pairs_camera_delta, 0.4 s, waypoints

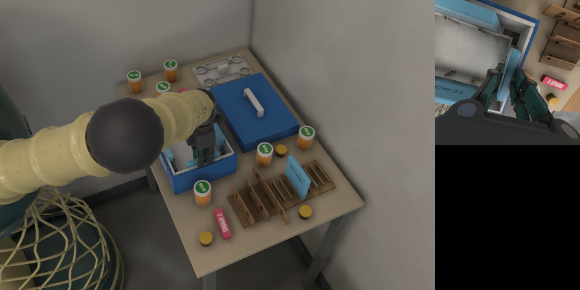R -44 34 1277, 1 61 79, 42 72 -56, 23. Base. Camera 1161, 0 -61 -79

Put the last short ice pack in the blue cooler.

position x=+6 y=-17 z=-24 rotation rx=+0.0 ry=-1.1 rz=-1.4 | base forward=+0 left=+0 turn_left=+0.0
